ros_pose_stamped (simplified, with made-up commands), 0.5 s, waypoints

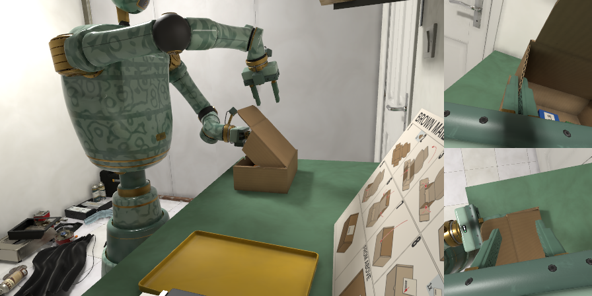R 512 115 258, 13 38 -91, 99 0 14, 56. L 495 147 125, 99 7 -8, 8 -99 9, 3. Base. Camera 761 -917 349, -37 90 -23, 93 37 -6
right_pose: {position: {x: 0.5118, y: 0.1153, z: 0.2579}, orientation: {x: -0.682, y: -0.702, z: -0.187, w: 0.089}}
right_gripper: {position: 0.0556}
left_pose: {position: {x: 0.4946, y: 0.1466, z: 0.1249}, orientation: {x: 0.733, y: 0.060, z: 0.677, w: 0.004}}
left_gripper: {position: 0.0027}
base: {forward: 0.0000, left: 0.0000, turn_left: 0.000}

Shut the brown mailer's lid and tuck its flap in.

right_pose: {position: {x: 0.5126, y: 0.1190, z: 0.2534}, orientation: {x: -0.674, y: -0.709, z: -0.189, w: 0.085}}
right_gripper: {position: 0.0586}
left_pose: {position: {x: 0.4955, y: 0.1478, z: 0.1225}, orientation: {x: 0.736, y: 0.061, z: 0.674, w: 0.001}}
left_gripper: {position: 0.0046}
base: {forward: -0.0001, left: 0.0001, turn_left: 0.000}
